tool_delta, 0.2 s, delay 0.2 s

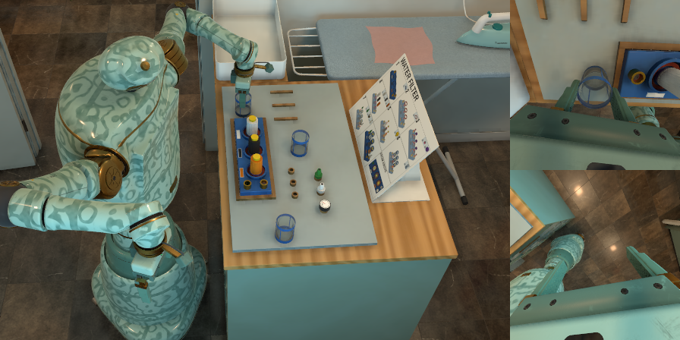R -184 1195 691, 0 100 0, -28 0 -96, 110. L 5 1465 1559, 0 100 0, -11 0 -99, 55. Base. Camera 2427, 2 77 64, 100 -3 0

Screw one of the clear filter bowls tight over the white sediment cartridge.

R500500500 L503510460500500485497 B500500500
